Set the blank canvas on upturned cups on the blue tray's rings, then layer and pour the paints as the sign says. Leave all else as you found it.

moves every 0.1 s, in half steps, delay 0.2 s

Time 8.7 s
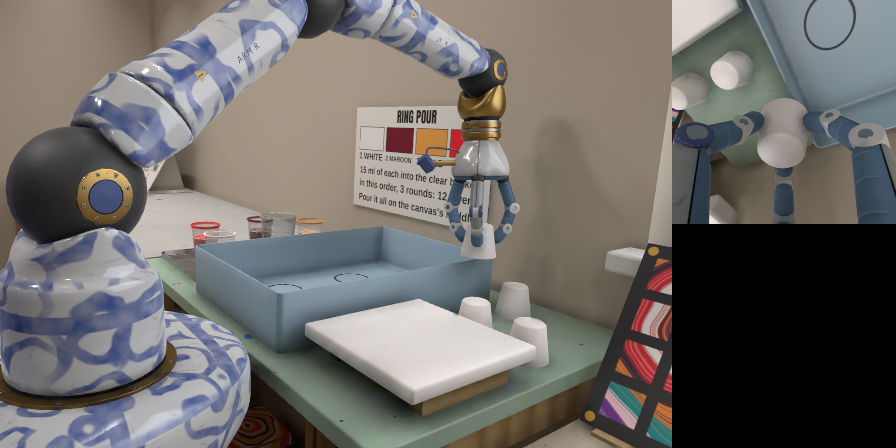C511 R557541455506600493538504592042t500471646i525514646m475514646e488463413

R417506567499538502500
R417506567499540502500
R419506568500540500500
R419504568500538500500
R417508567500538500500
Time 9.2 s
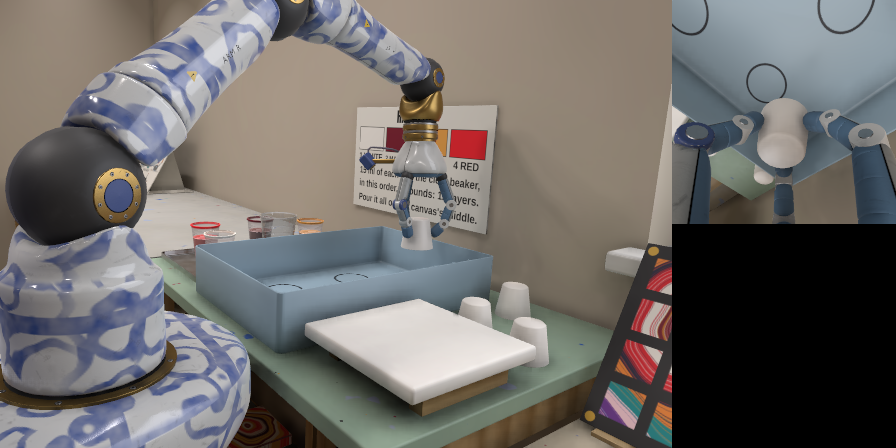C511 R535543473503600491567505574042t500471646i525514646m475514646e478463422

R423522564502536501500
R432538555502532501500
R453556539500522500500
R474564523500512500500e487528526
R491554508502506501500e493522518
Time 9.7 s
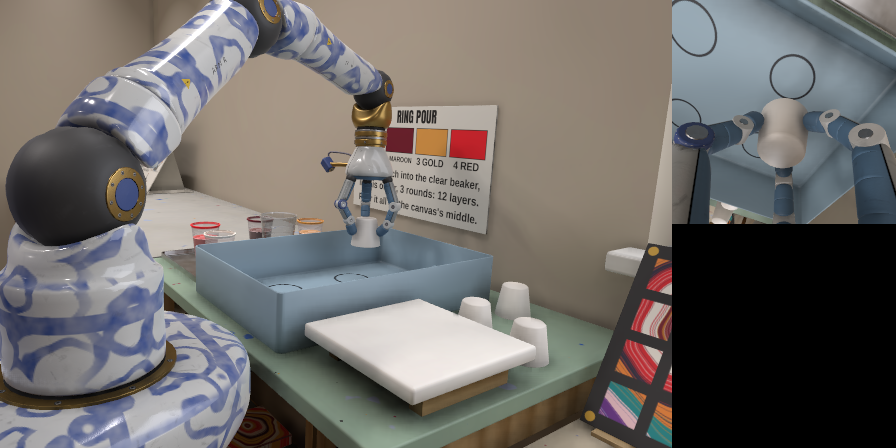C511 R515548490500600491588504548042t500471646i525514646m475514646e469468430

R496536502502502501500
R498516499
R500506500
hold
hold
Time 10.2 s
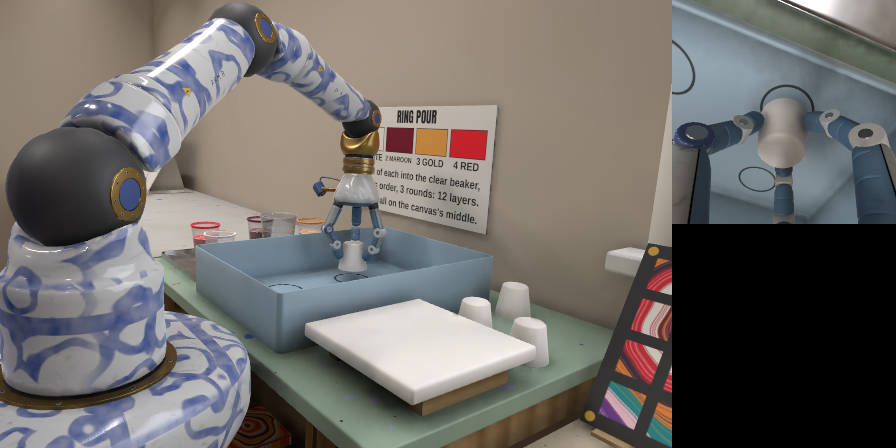C511 R511559493499600491590505542042t500471646i525514646m475514646e467473434

R501508498503500503500
R501518498505500504500
R501522498507500503500
R500520500507500503500t500504499i494497498m505497499
R499512502t500501499i498499499m502499499
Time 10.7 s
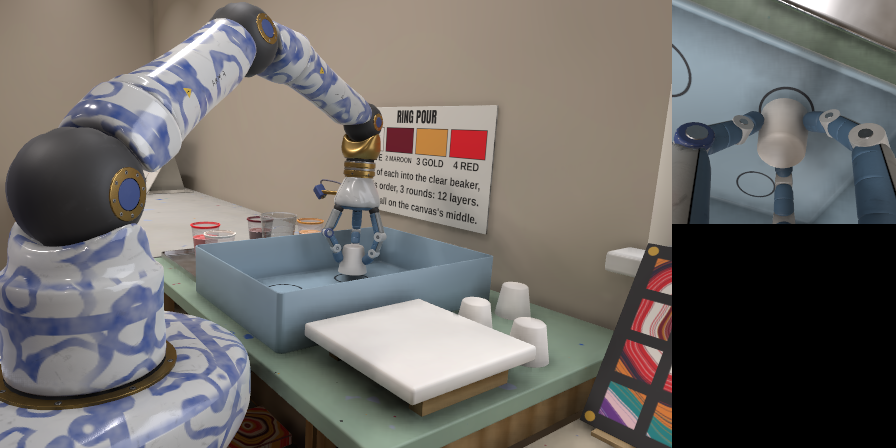C511 R511561492498600493590505542042t500471646i525514646m475514646e468473434

R500506500t500499500i501500500m499500500
R500502500t500499500i501501500m499501500
Rt500498500i502501500m498501500
Rt500498500i502501500m498501500
Rt500494500i505503500m495503500
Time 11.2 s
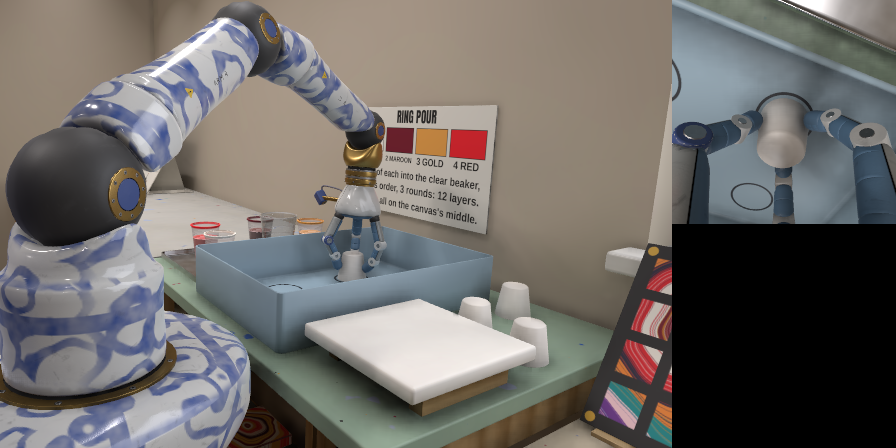C511 R511564493496600496590505543045t500469647i526515647m474515646e469473434

Ri506504500m495504500
hold
hold
hold
Rm499500500
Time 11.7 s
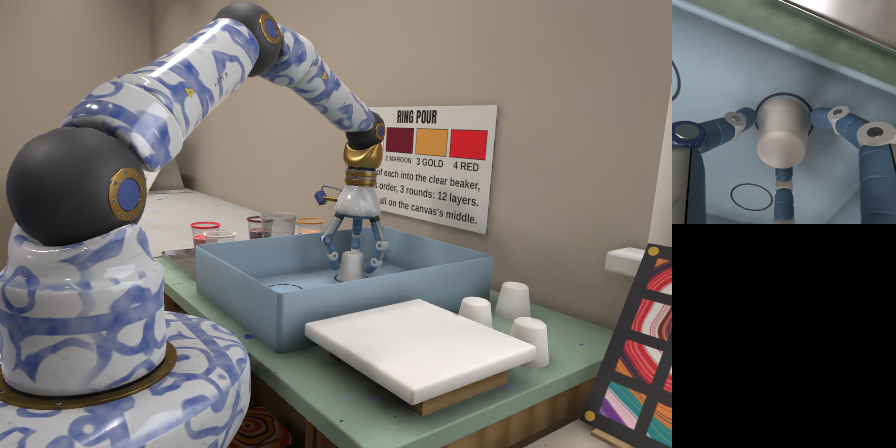C511 R511565493496600496590505543058t500463647i532518647m469518646e469473434

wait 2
R500486500
R503470500t500497500i502501500m497501500
R511448496m497502500
R520432491t500497500i502501500
R543430476
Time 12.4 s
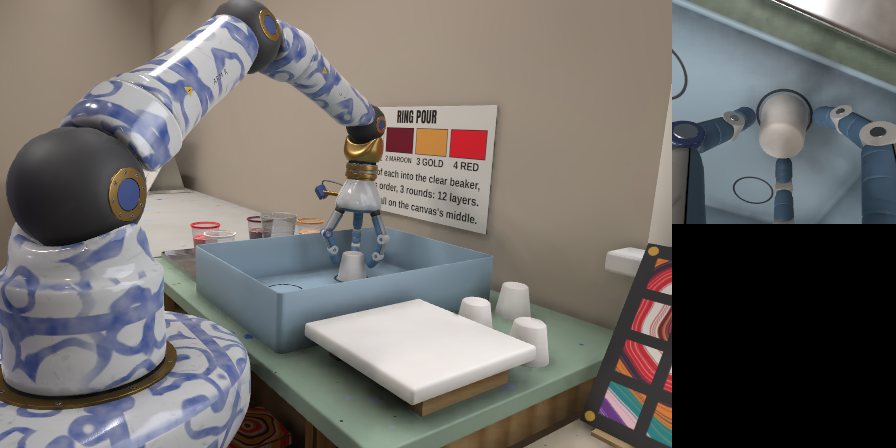C511 R512561493496600496590505543062t500461647i534520647m466519646e469472433

R567442459502498501500
R584464447503498500500
R593484442501498498500
R596494439501498498500
R597496437501498498500
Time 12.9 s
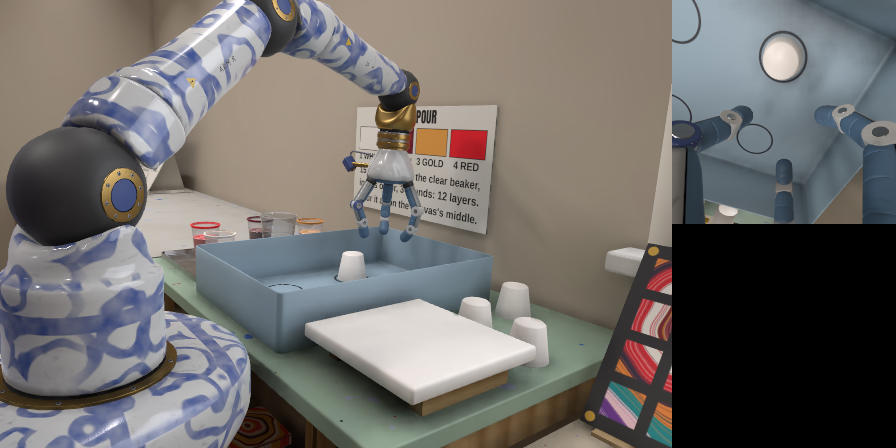C511 R527547483496600498590504543065t500459647i535520647m465521646e475467427

R596496436503498497500
R596496436
R597498437
R597498437501498498500
R594500438503498497500
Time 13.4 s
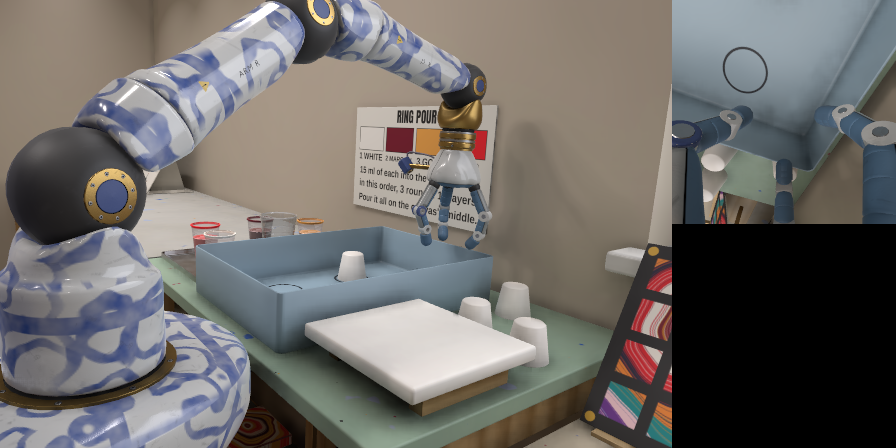C511 R553546467498600499589503545065t500459647i535520647m465521646e488470420

R590504439503498497500
R571524454
R547544471
R520544488
R507534495
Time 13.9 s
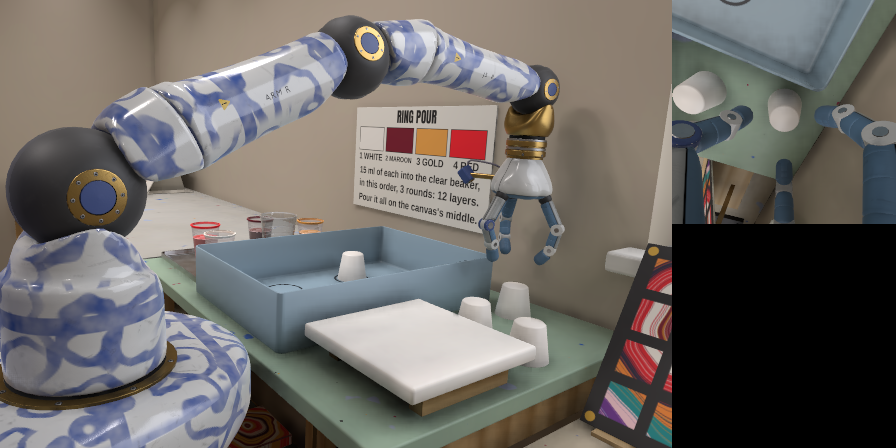C511 R575549453499600500589501546065t500459647i535520647m465521646e504480413

R500518500
hold
hold
hold
hold
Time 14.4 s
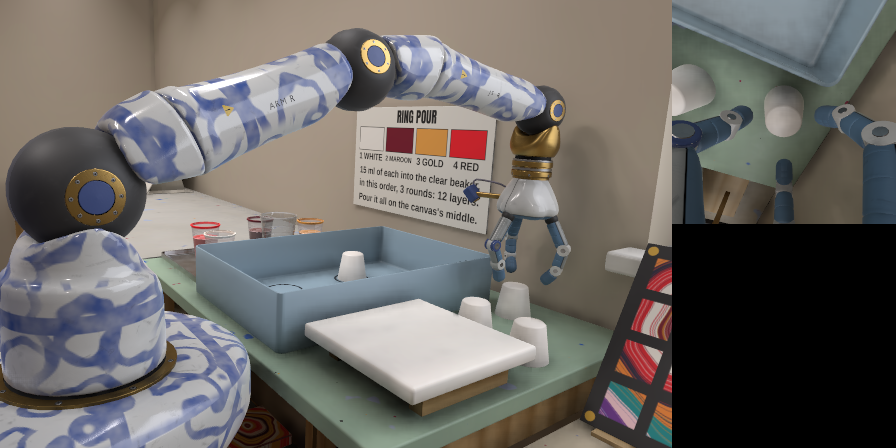C511 R576555452499600500589501546065t500459647i535520647m465521646e506484413

R501508498
R501520498501500498500
R501538498
R498548499t500503500i498499500m502499500
R498544499t500505500i496498500m504498500
R500528500
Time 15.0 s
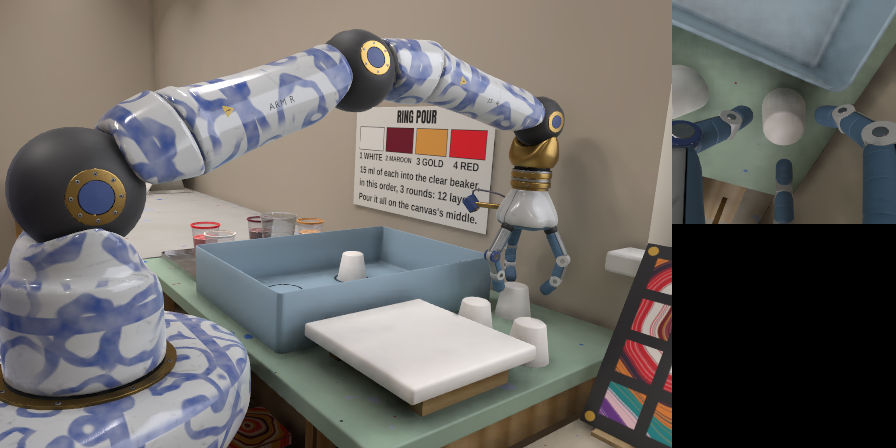C511 R577560451500600500589500546065t500459647i535520647m465521646e506484413

R500514500i496497499m504498499
Ri499499500m501499500
hold
Rt500503500i498499501m501499501
Rt500505500i496498500m503498500
Rt500505500i495498500m504498500
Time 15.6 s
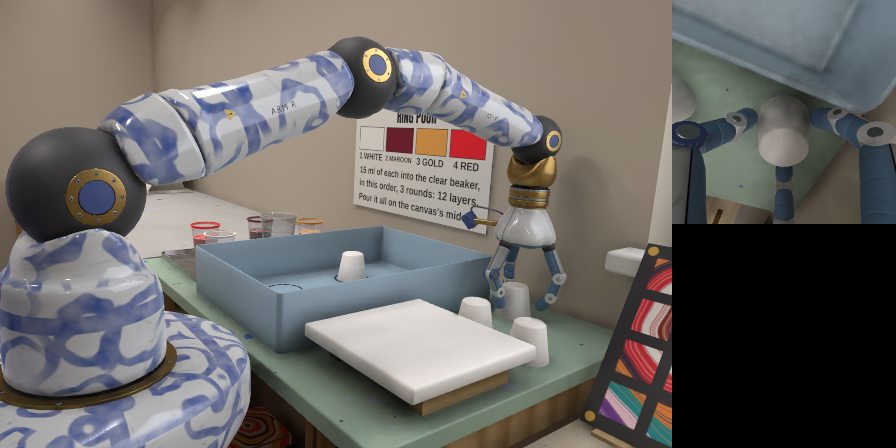C511 R576566451500600500589500546056t500464647i531518647m468518646e506486414

Rt500505500i495497500m504498500
Rt500505500i495497500m504498500
Rt500499500i500499500m504498500
Rm504498500
Rm504498500
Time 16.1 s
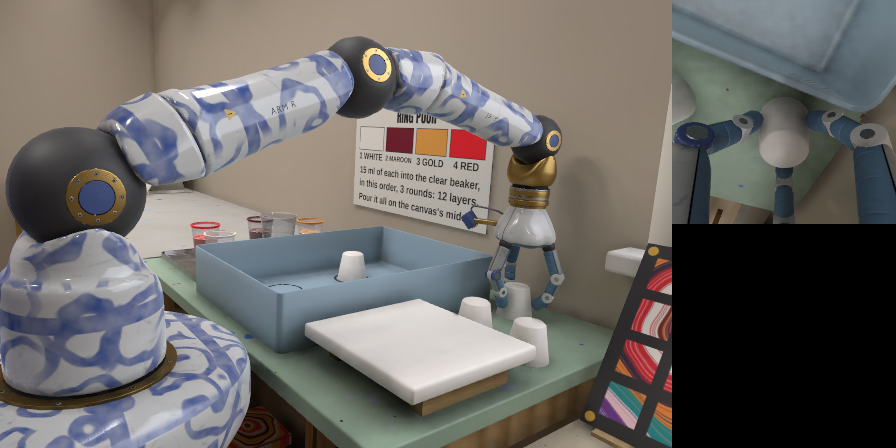C511 R576566451500600500589500546045t500470647i526516647m474515646e506486414

Rm504497500
Rt500503499i496498498m502499499
Rt500507498i491496497m506497497
Rt500508498i490495497m508496497
hold
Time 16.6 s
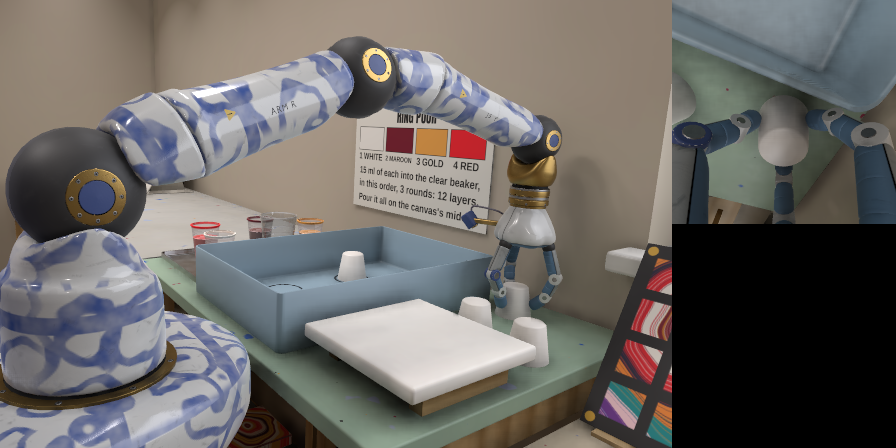C511 R576566451500600500589500546044t500468647i527515647m477514647e506486414

hold
Ri491494497
Rm508496497
hold
R500498500
R500488500
R500474500
R498450499
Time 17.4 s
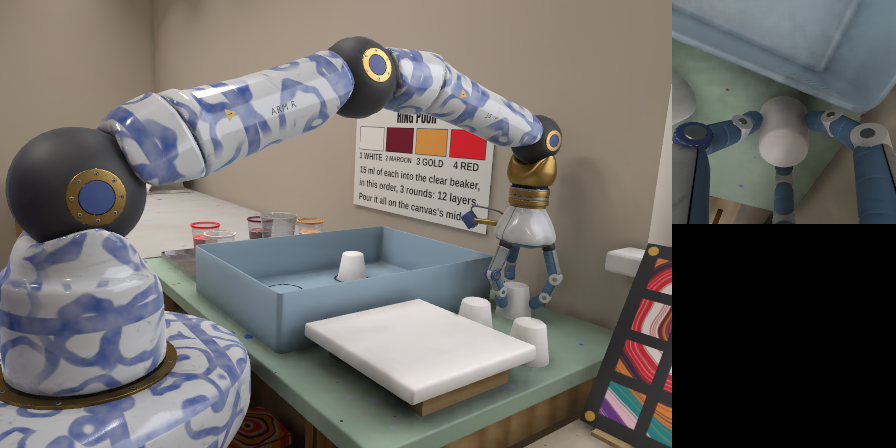C511 R576566451500600500589500546042t500470646i526515646m477513646e506486414

R496430499
R486414501
R469410506498498499500e466450504
R446424513498496499500
R422446520500494500500
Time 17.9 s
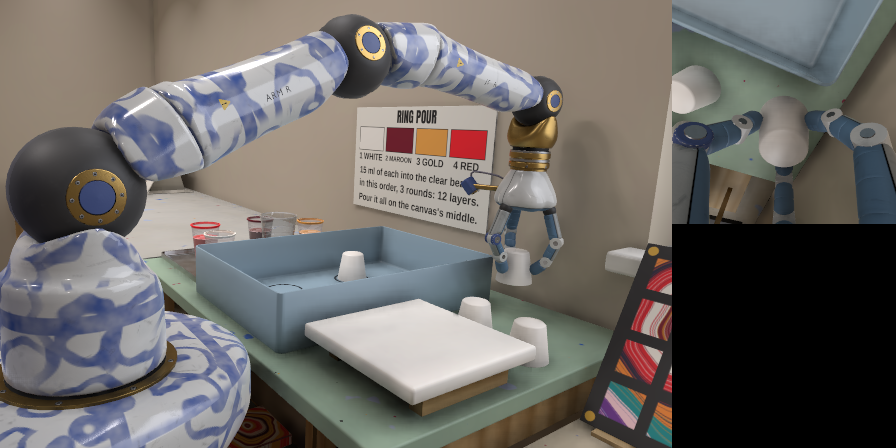C511 R575549452500600500589500546042t500470646i526515646m477513646e504480413

R408476521
R400500522499494502500
R399514523499494502500
R401522523499494502500
R411538521
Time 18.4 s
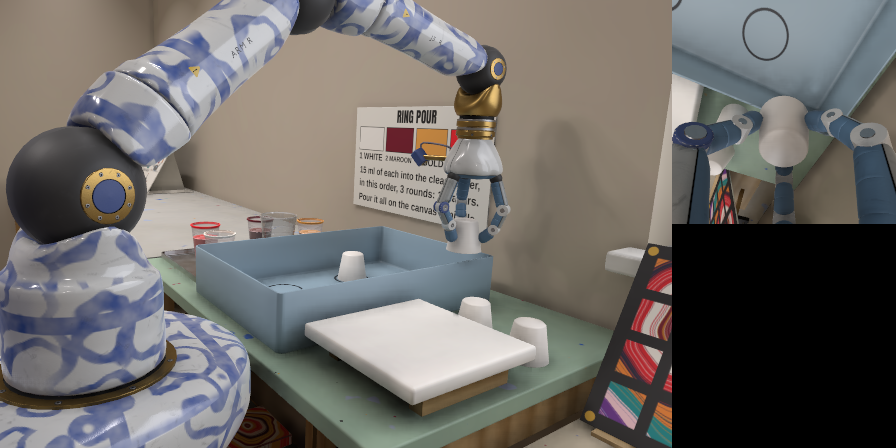C511 R553541457501600500586499551042t500470646i526515646m477513646e487462414

R424556518499496502500
R450566511
R472564506500498500500
R490550502
R497532500
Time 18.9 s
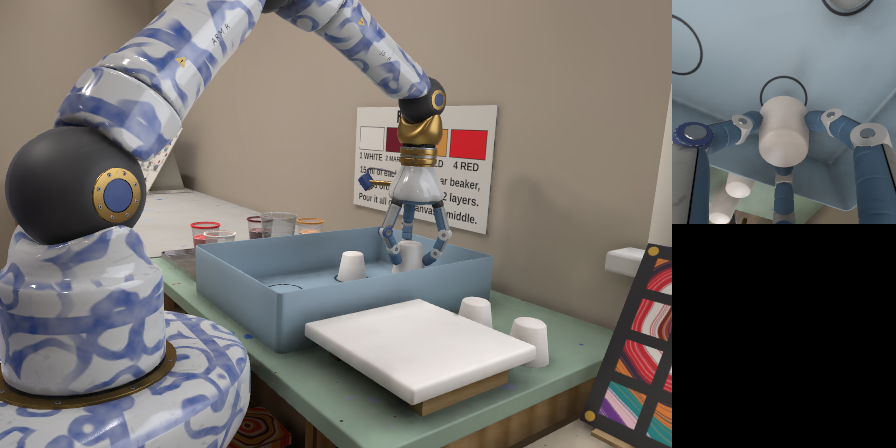C511 R534554461501600500584500554042t500470646i526515646m477513646e476456415

R500516500
hold
Ri491496497
hold
R501500498
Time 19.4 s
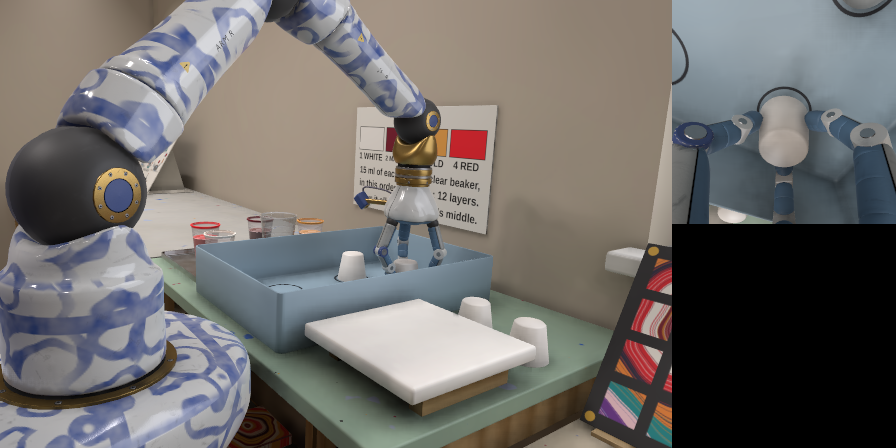C511 R533560461501600500584499554042t500470646i526515646m477513646e477458417

R501508498
R503516500
R502520501
R502520501t500505499i494496498m506497498
R501512498t500502499i498499499m502499499
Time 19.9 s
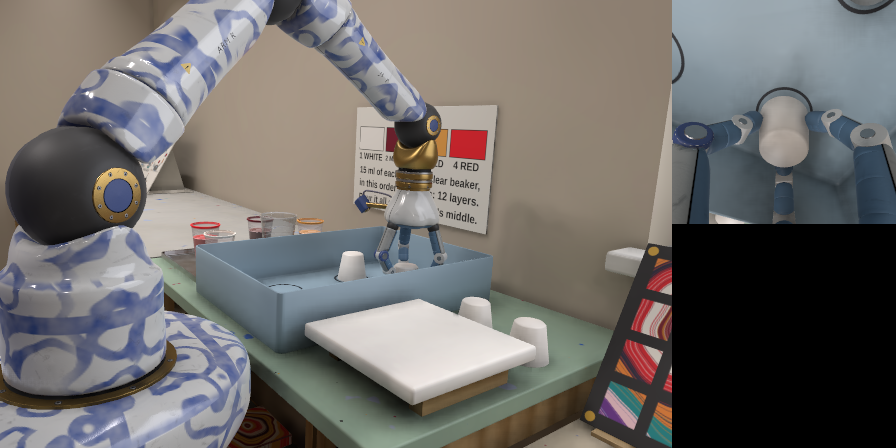C511 R533562461501600500584500554042t500470646i526515646m477513646e477459418

R501506498t500499500i501500500m499500500
Rt500499500i501501500m499501500
Rt500498500i501501500m498501500
Rt500497500i502501500m498501500
Rt500494500i505503500m494503500
Rm493504500
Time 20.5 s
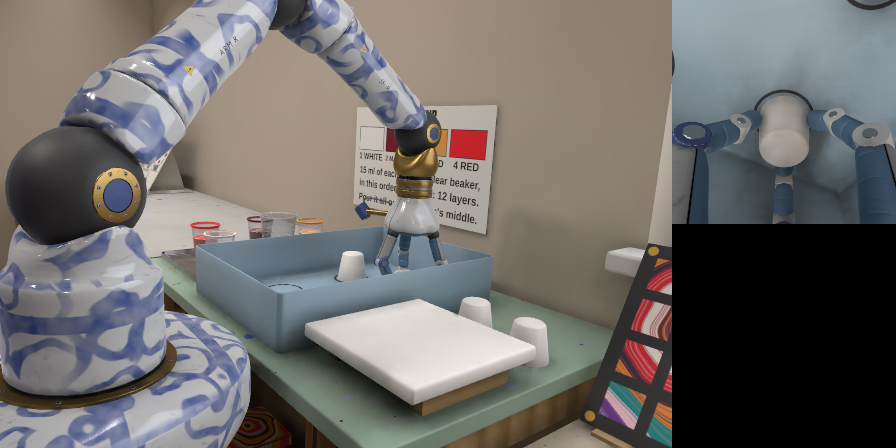C511 R533565461501600500584499554046t500468647i528516647m475514646e478460418

hold
hold
Rm498501500
hold
hold
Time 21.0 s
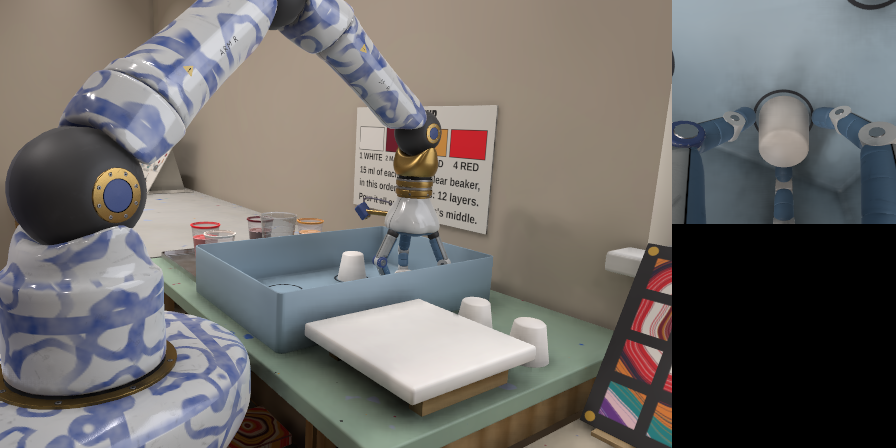C511 R533565461501600500584499554059t500462647i533519647m468519646e478460418

R500486500
R500470500t500497500i503501500m497502500
R501448496500502500500
R506430489500504500500
R516424474500512500500
R527430457499522502500e492478475
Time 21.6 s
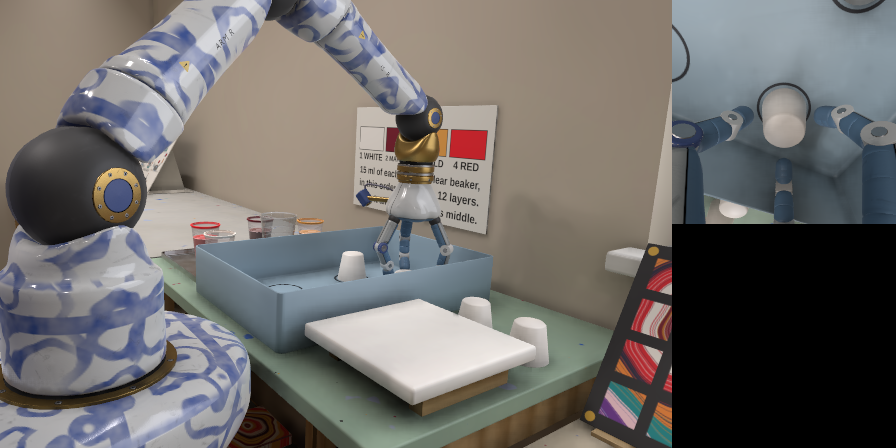C511 R534557461501600500585499553064t500460647i535520647m465520646e477457417

R539452442499530502500
R547476433500536500500
R550496425500538500500
R549506424499538502500
R549510424499540502500
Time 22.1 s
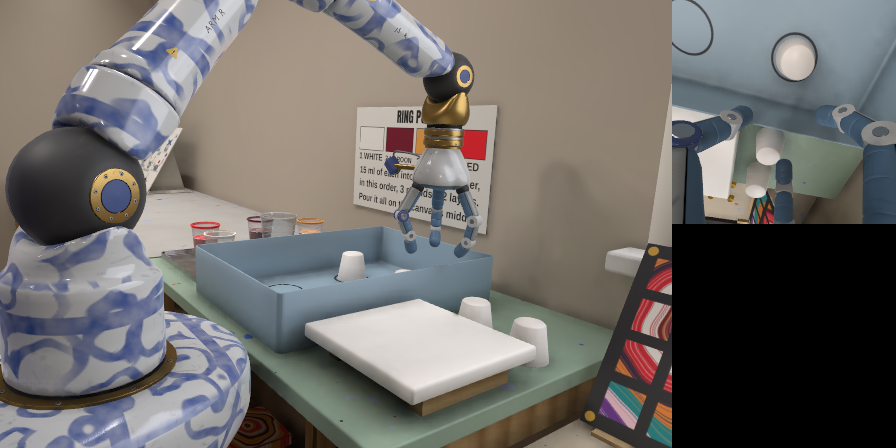C511 R543544447501600500595499531066t500459647i535520647m465521646e476452410

R550512425500540500500
R550512425500538500500
R550510425498538499500
R550510425498538499500
R549512427500538500500
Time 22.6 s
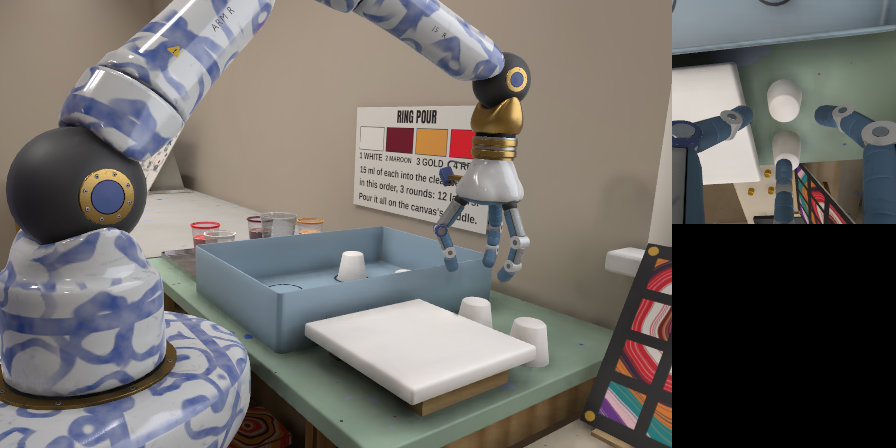C511 R556547427500600500600500496066t500459647i535520647m465521646e483453405

R543518434500534500500
R534522448500526500500
R520526470498514499500
R509526489498506499500
R501516498
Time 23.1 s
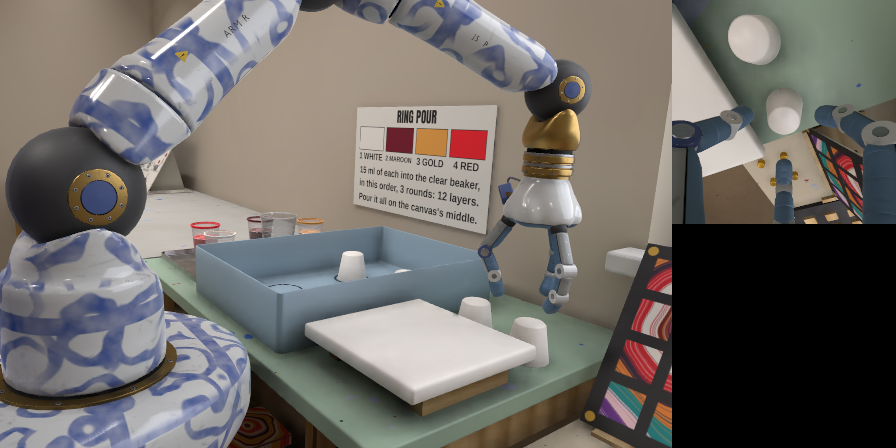C511 R567552411500600500594501467066t500459647i535520647m465521646e492457402

hold
hold
hold
R497508497
R495520493502500501500
R497538495e508512509
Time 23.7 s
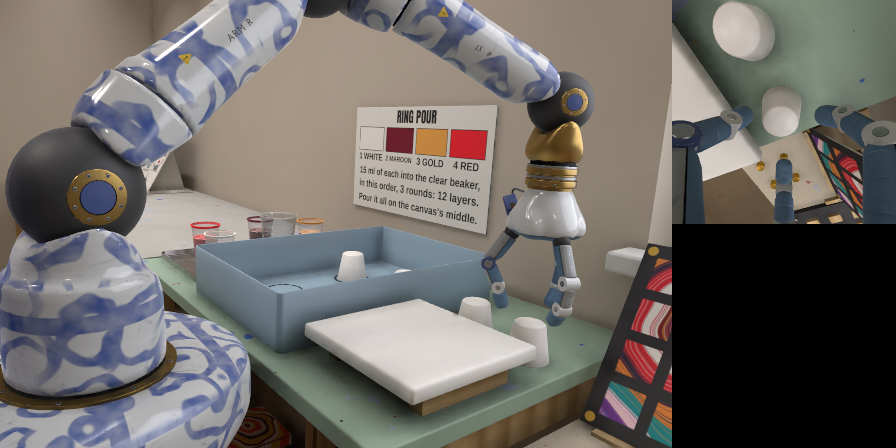C511 R567554410500600500594500466066t500459647i535520647m465521646e493459402

R497552497t500503500i497499500m502499500
R497548500t500505500i496498500m504498500
R500530500t500501500i499500500m501499500
R500514500t500504499i495497499m505497499
Rt500501500i498499500m502499500
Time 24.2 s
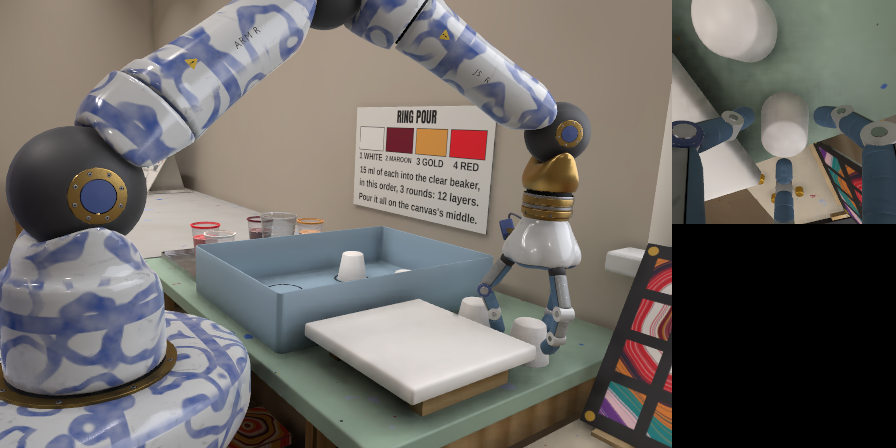C511 R566564409499600500594501466061t500462647i533519647m466520646e496462404

Rt500503500i497498500m503498500
Rt500505499i494496499m506497499
Rt500504500i496498500m503498500
Rt500504500i496498500m503498500
Rt500498501i501500501m503498501
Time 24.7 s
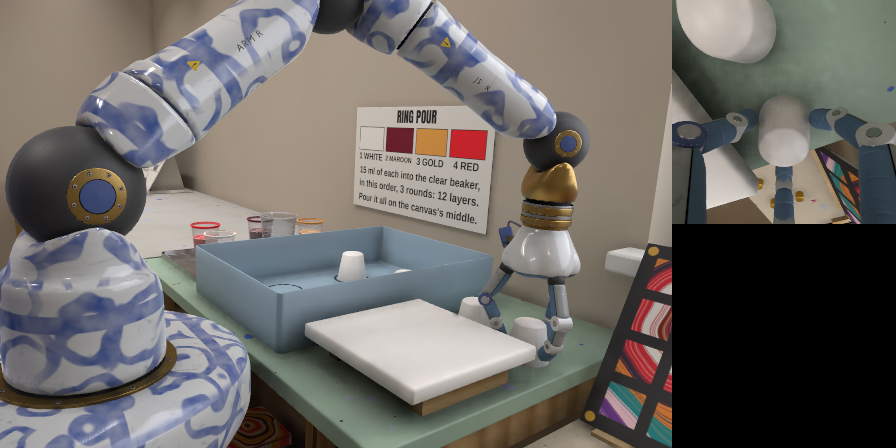C511 R567566409500600500594501466052t500466646i529517646m470517646e496463405

Ri501500500
Rt500498500m504498500
Rm504498500
Rm504498500
Rm504498500
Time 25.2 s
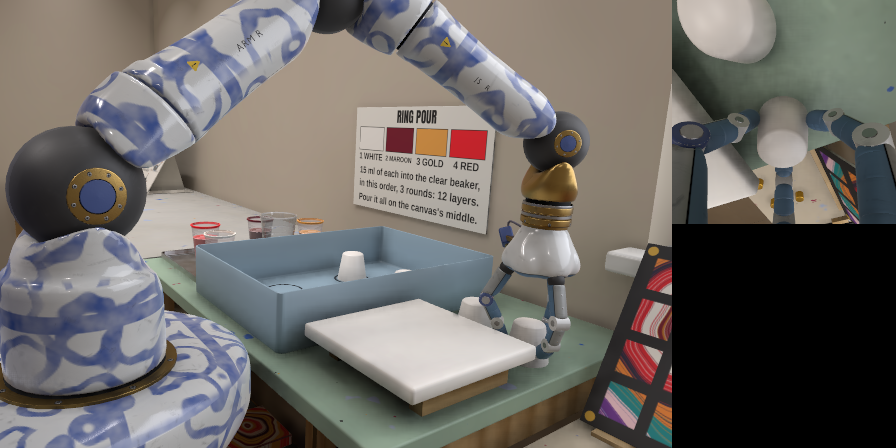C511 R567566409500600500594501466047t500466647i528516647m475514647e496463404

Rm504497500
Rt500503499i496498499m503498498
Rt500507499i492495498m507496497
Rt500508498i491495497
Rt500507498m507496497
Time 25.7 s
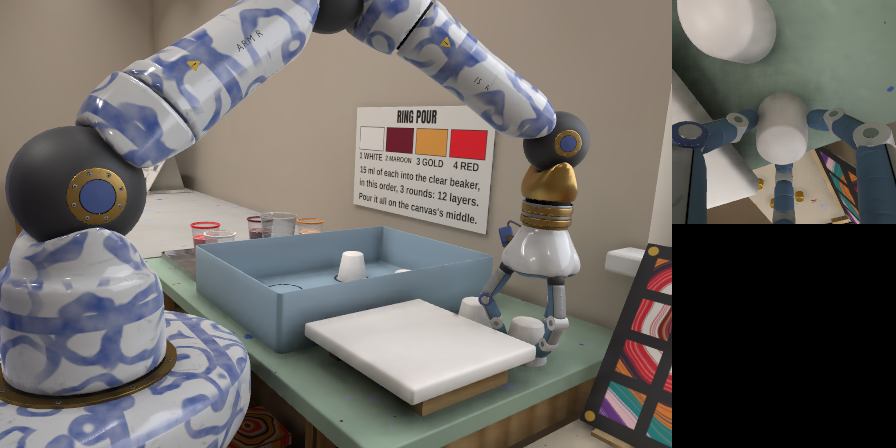C511 R566566409500600500594501466044t500466646i528516646m479512647e496463404

hold
Ri493495498
hold
R500498500
R500488500
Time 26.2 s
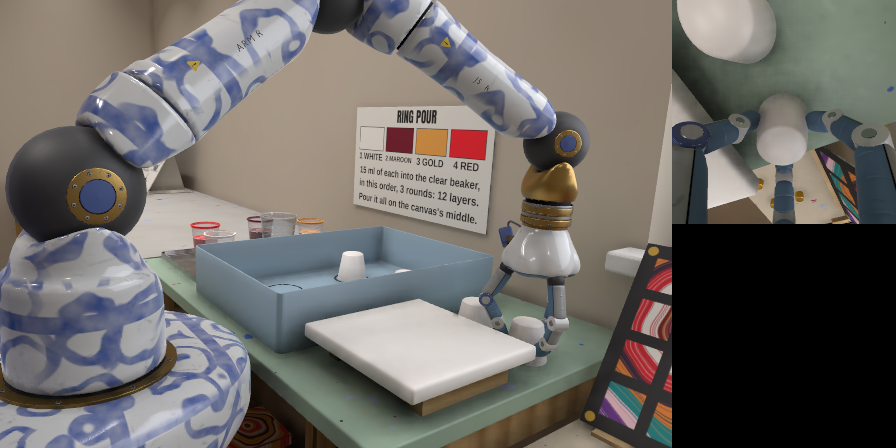C511 R566566409500600500594501466042t500467646i526516646m480512646e496463404

R500474500
R496452502
R489434507
R473420517
R458420530500498500500
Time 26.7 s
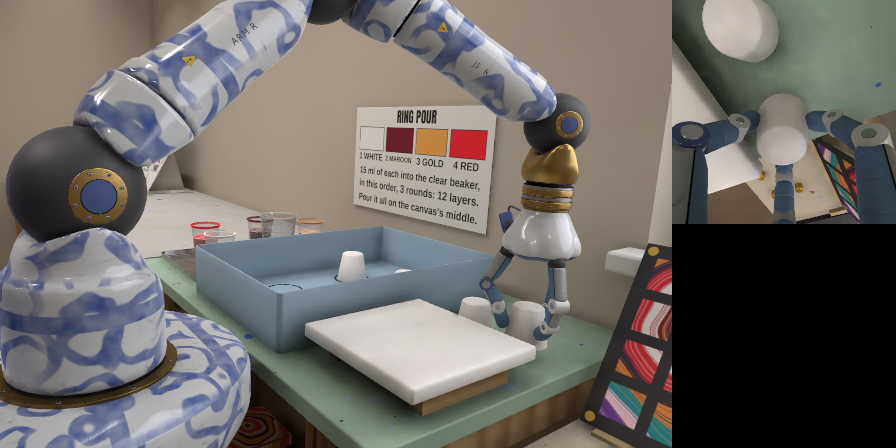C511 R566559410500600500594501466042t500467646i526516646m480512646e495460404

R439436543
R424458552
R415476557499498502500
R412488560
R411492562499496502500
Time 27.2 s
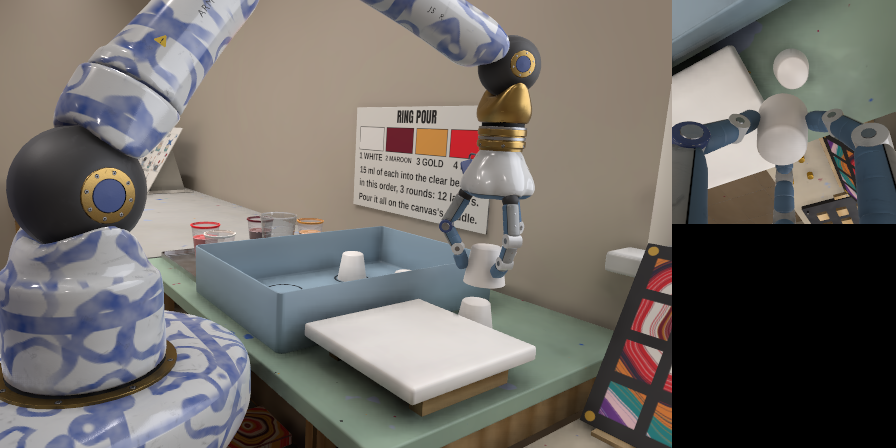C511 R551543420500600501594500467042t500467646i526515646m480512646e480449402

R411494562
R411494562500498500500
R411494562500498500500e449488500
R411494562
R411494562499496502500
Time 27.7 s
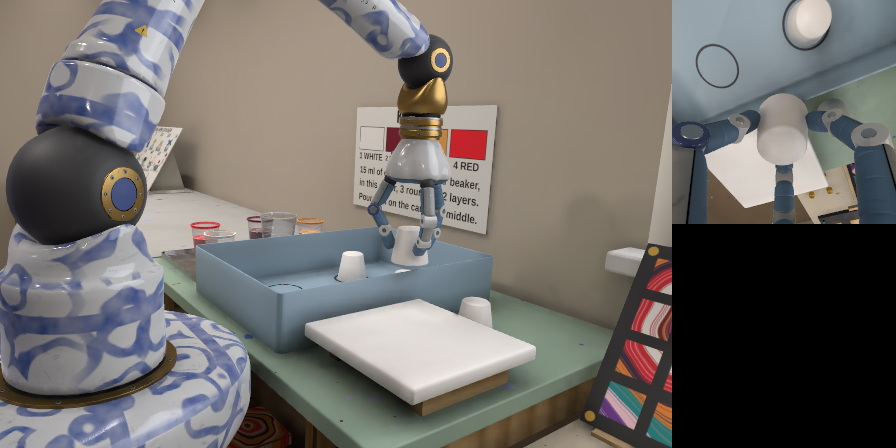C511 R528541436501600500595499469042t500467646i526515646m480512646e465442401

R414494562
R411494562
R411494562502498501500
R412496560500496500500
R414504562
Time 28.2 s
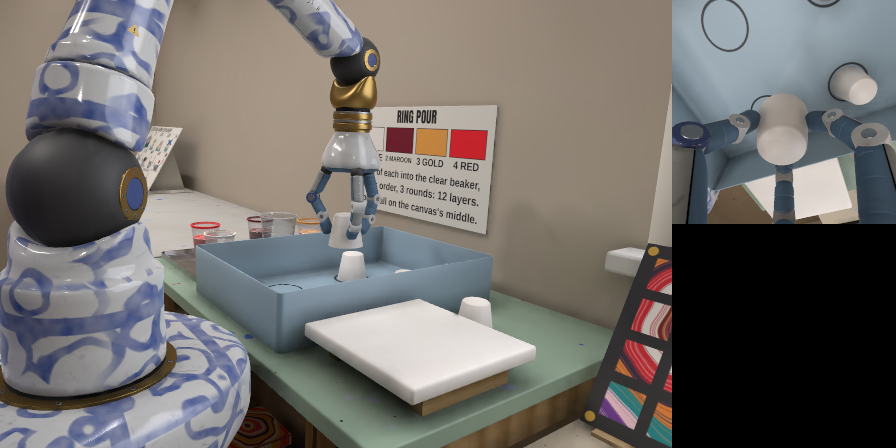C511 R505539453501600500596499471042t500467646i526515646m480512646e454440401

R417520559
R430544549502498501500
R446566538
R467574525
R484572513
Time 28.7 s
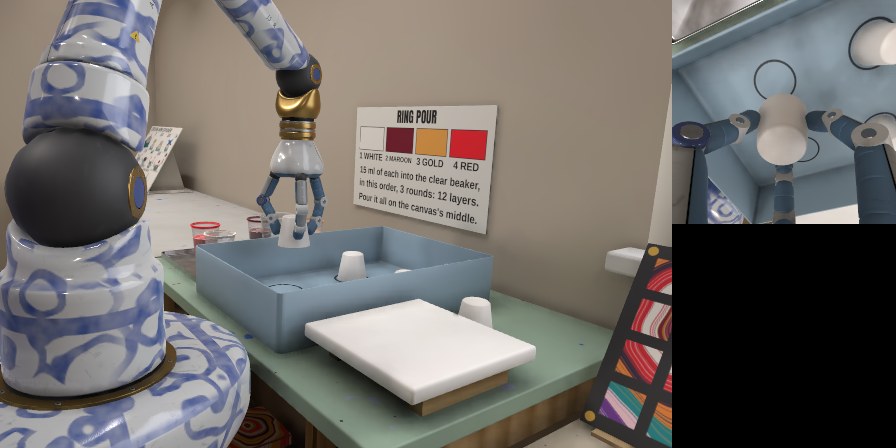C511 R484546467501600500596499473042t500467646i526515646m480512646e447442406

R495556503
R500536500i493494497m506496497
R501516498
hold
hold
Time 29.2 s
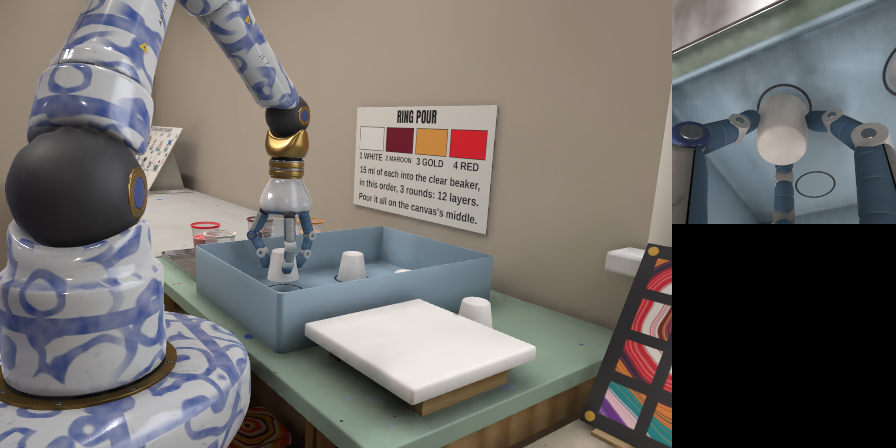C511 R481560470501600500596499474042t500467646i526515646m480512646e447448414

hold
R500506500
R501514498m505496498
R503518500
R503516500t500505499i495496498m504497499
R500510500t500502500i498499500m502499500
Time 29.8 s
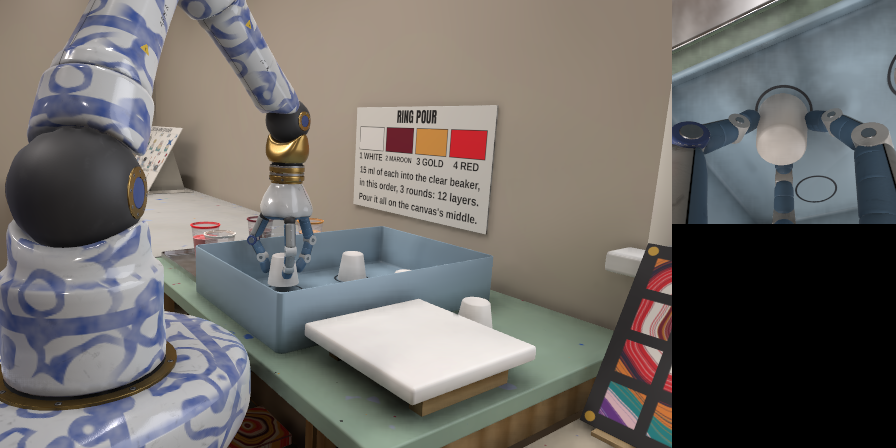C511 R481562470501600500596500474042t500467646i526515646m480512646e447448415

Rt500499500i501500500m500501500
Rt500499500i501501500m499501500
R501500498t500498500i502501500
Rt500498500i502501500m498501500
Rt500495500i504502500m494503500
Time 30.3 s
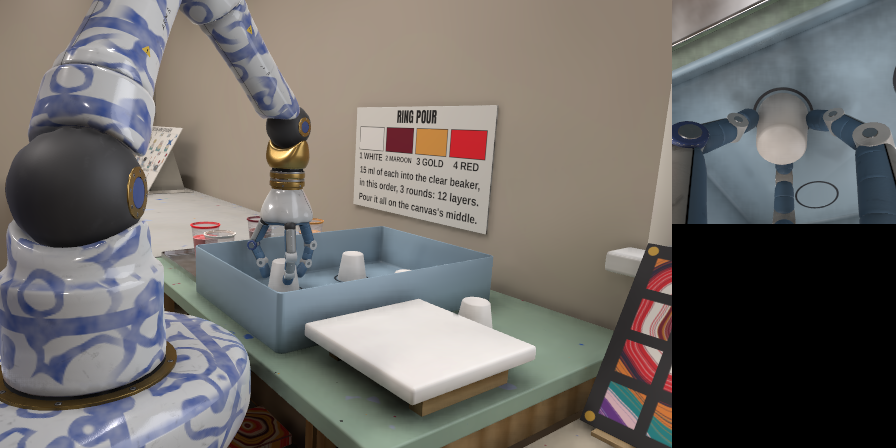C511 R481564470501600500596500474045t500465647i528516646m478513646e447449417

Rt500496500i504502500m490506500
Rt500499500i503502500m491505500
hold
hold
hold
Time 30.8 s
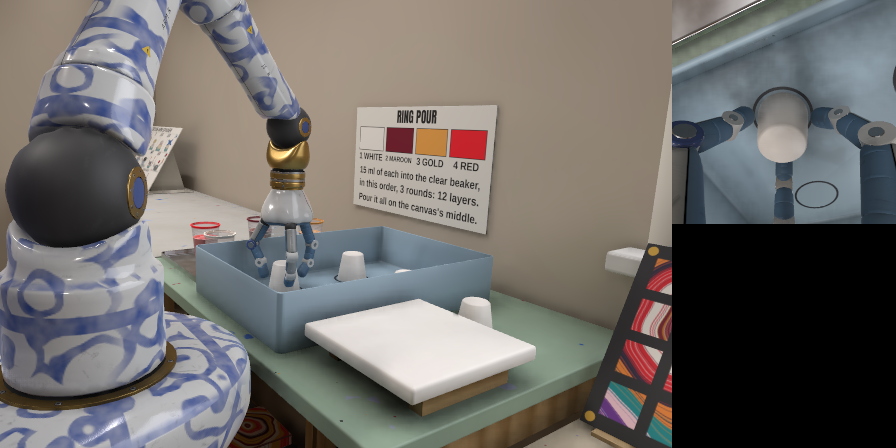C511 R481564470501600500596500474058t500461647i532518646m469518646e447449417

R500488500e491498498
R500472500t500498500i503502500m497502500
R505450497t500497500
R518436491500502500500
R538434479500506500500
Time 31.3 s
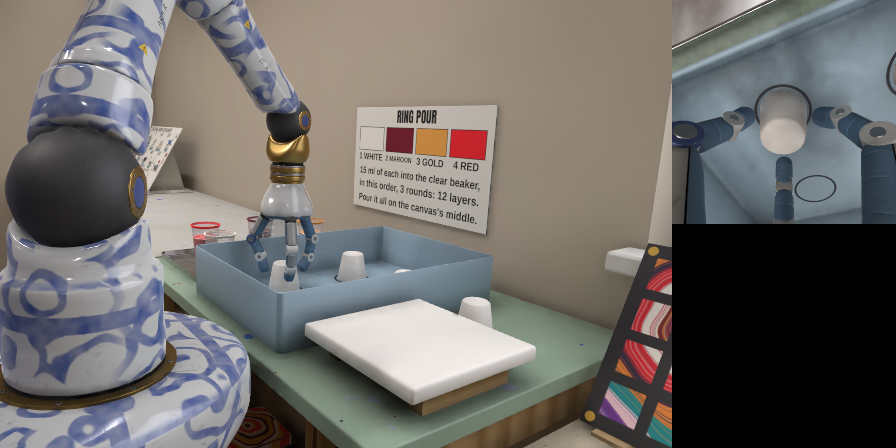C511 R481560470501600500596500474062t500461647i534519646m467519646e446448416

R560440467500508500500
R582460456499512502500
R593480452499514502500
R597492450497514500500
R597496447498514499500
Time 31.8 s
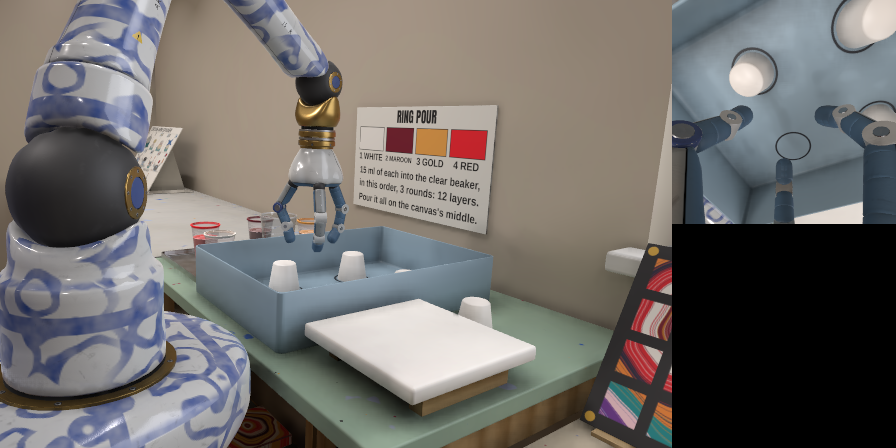C511 R496546462500600501594500467065t500459647i535520646m465520646e450443407

R597496447500516500500
R597496447500516500500
R598496448500514500500
R597498447498514499500
R598496446500514497500
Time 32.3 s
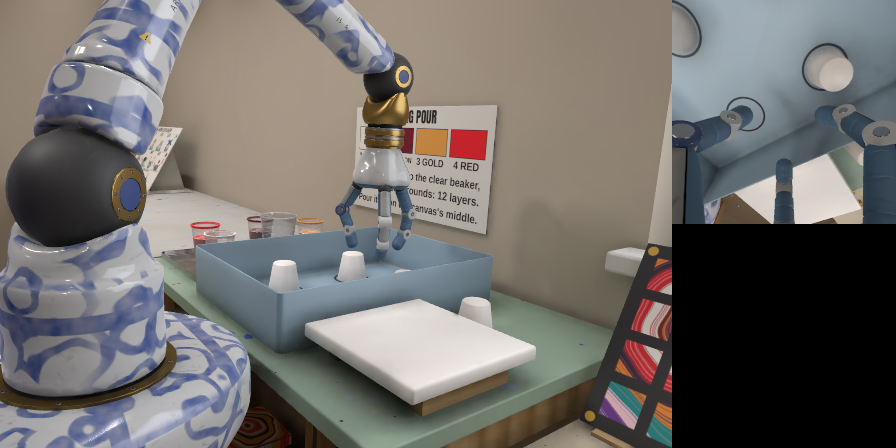C511 R521545448499600500589501454065t500459647i535520646m465520646e460445407

R597496447501514498500
R596500449500516500500
R589508451500514500500
R567526465500510497500
R542542477500506497500
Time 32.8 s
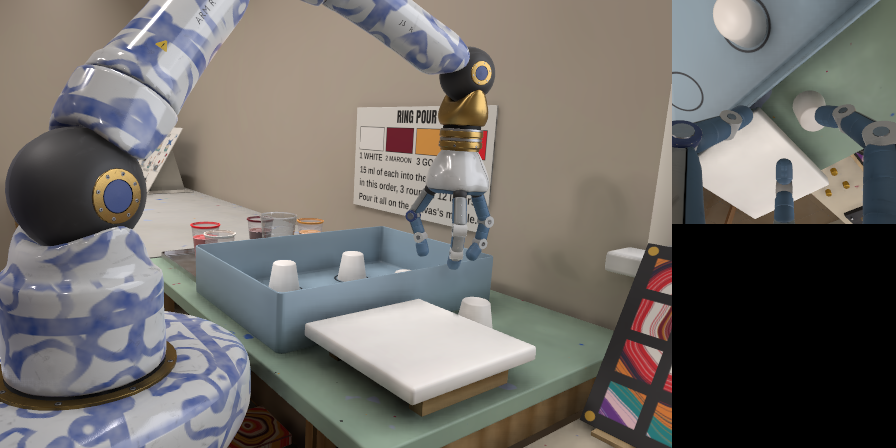C511 R547545434499600500582501443065t500459647i535520646m465520646e475450408

R519544489
R505532497e508514512
R501516498e501508511
hold
hold
